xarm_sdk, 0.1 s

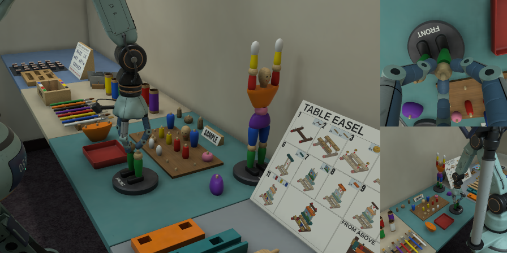R 362 15 114, -4 -3 -100, 42 91 -4, 22, tips 0 -19 147, 16 9 147, -17 9 146. Base. Camera 318 -963 593, 20 90 -40, 98 -20 2
arm.set_servo_cartesian([361.8, 14.6, 114.1, -177.7, -1.3, 154.9])
arm.set_gripper_position(130)
arm.move_thumb(0.0, -19.2, 146.8)
arm.move_index(16.0, 9.4, 146.6)
arm.move_middle(-16.5, 9.2, 146.3)
base.move(0.0, 0.0, 0.0)

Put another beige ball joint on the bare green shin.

arm.set_servo_cartesian([361.8, 14.6, 109.7, -177.7, -1.3, 154.9])
arm.set_gripper_position(41)
arm.move_thumb(0.0, -18.1, 146.4)
arm.move_index(13.2, 7.4, 145.1)
arm.move_middle(-13.7, 8.4, 145.1)
base.move(0.0, -0.2, 0.0)
